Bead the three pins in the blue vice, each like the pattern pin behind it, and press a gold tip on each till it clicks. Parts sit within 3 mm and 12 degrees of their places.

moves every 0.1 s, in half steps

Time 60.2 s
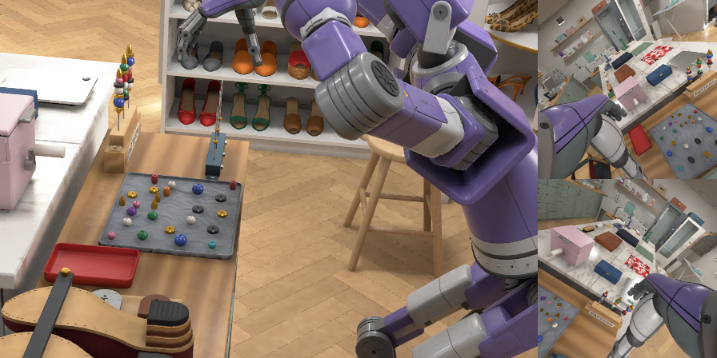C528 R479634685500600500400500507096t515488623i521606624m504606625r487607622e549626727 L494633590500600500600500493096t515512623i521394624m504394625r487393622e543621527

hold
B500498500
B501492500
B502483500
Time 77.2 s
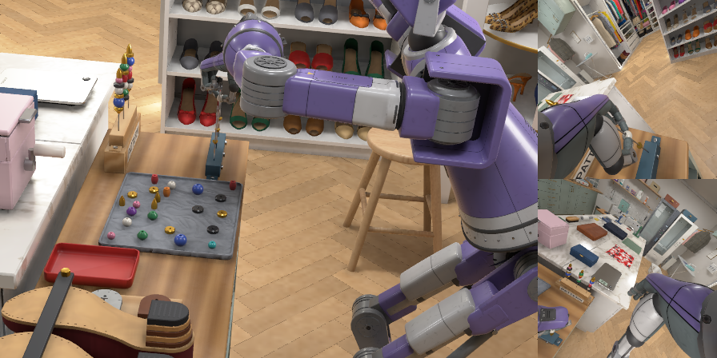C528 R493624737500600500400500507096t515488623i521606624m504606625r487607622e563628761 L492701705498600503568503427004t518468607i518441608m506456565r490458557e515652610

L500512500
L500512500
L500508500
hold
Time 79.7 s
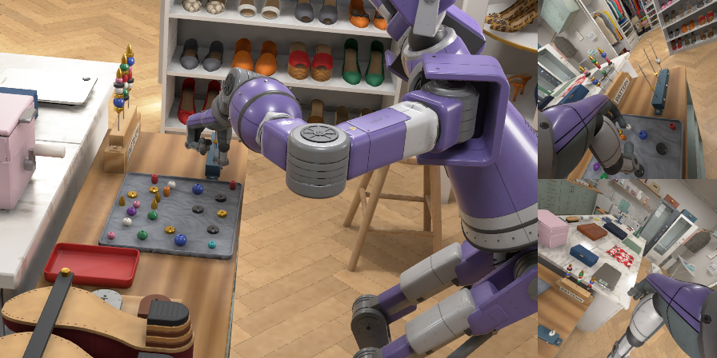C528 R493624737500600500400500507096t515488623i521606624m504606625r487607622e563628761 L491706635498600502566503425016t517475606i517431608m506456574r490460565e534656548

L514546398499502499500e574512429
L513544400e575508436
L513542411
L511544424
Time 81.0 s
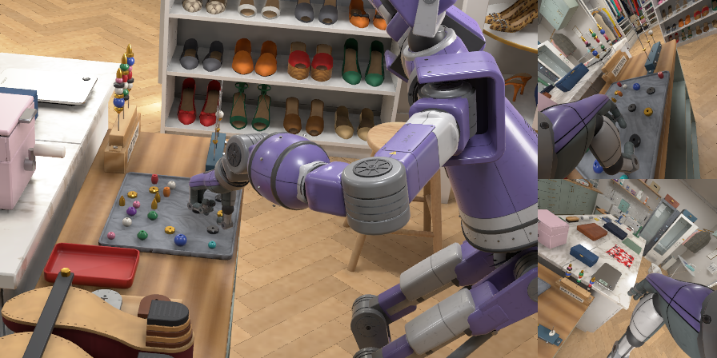C528 R493624737500600500400500507096t515488623i521606624m504606625r487607622e563628761 L494722609498600501565502424016t517475606i517431608m506456574r490460565e555661532

L503518503
L501524501
L499522501
L500518500501500499500
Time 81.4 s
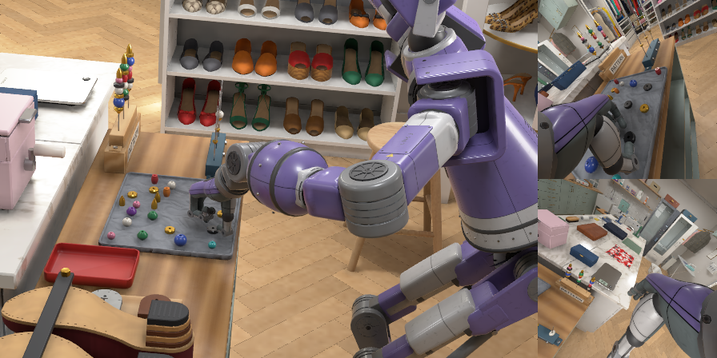C528 R493624737500600500400500507096t515488623i521606624m504606625r487607622e563628761 L495727610498600502565502424016t517475606i517431608m506456574r490460565e554662532

L500512500
L500506500
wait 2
L500500500t500497500i500503500
Lt500495500i500505500
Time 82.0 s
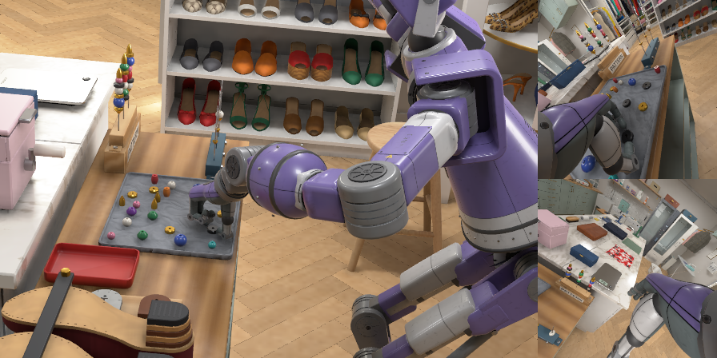C528 R493624737500600500400500507096t515488623i521606624m504606625r487607622e563628761 L495728610499600502565502424015t517474606i517432608m506456574r490460565e554663532

hold
Li500505500
Li500505500
Lt501498500i501505500
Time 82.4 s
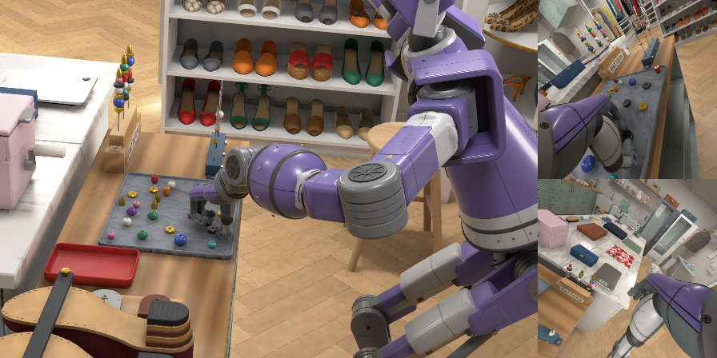C528 R493624737500600500400500507096t515488623i521606624m504606625r487607622e563628761 L495728610499600502565502424008t517470607i518438608m506456574r490460565e554663532

Lt500501499i500501499
Lt501498498i501502498m500500498r500500498
L500500500i500503498m500500497r500500497
L500488500t500496499i500504499m500500497
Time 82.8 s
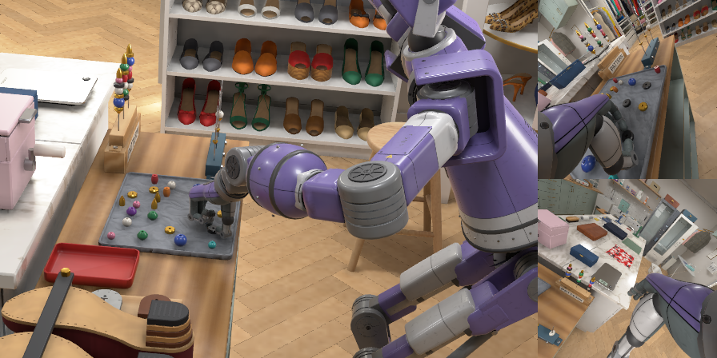C528 R493624737500600500400500507096t515488623i521606624m504606625r487607622e563628761 L495728610499600502565502424008t518470606i518438608m506456572r490460564e554663532

L500474503m500500497r500500497
L500454514i501505498m500500497r500500497
L500440531m500500497e482482510
L499434558m500500497r500499497e460480523
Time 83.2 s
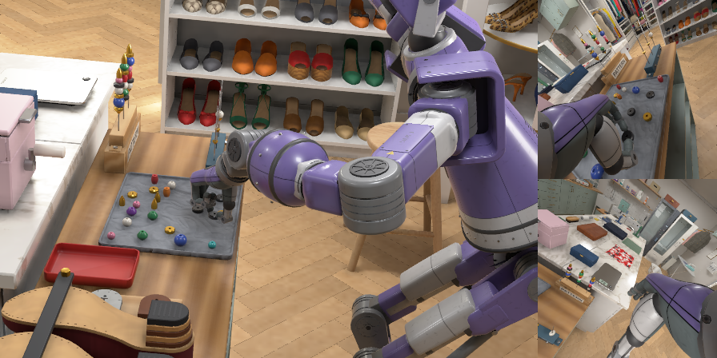C528 R493624736500600500400500507096t515488623i521606624m504606625r487607622e563628761 L495719613499600502565502424008t518470607i518438608m506456569r490460560e553660533

L497432582e442480535
L497436593500498500500m500500497
L499438595m500499498r500499499
L499440595
